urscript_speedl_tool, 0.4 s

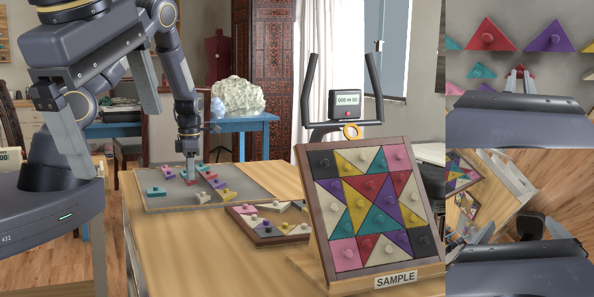R -104 72 464, 19 92 34, -41 39 -82, 110. L -105 362 1431, 0 100 0, 19 0 -98, 14. Base. Camera 1197, 0 19 98, 100 1 0

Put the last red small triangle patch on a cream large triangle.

speedl(in_tool([0.000, 0.000, 0.000, 0.00, 0.00, 0.00]), a=5) # right
rq_move(0) # right
speedl(in_tool([0.000, -0.002, -0.035, 0.00, 0.00, 0.00]), a=5) # left
rq_move(227) # left
set_base([0.000, 0.000, 0.000])
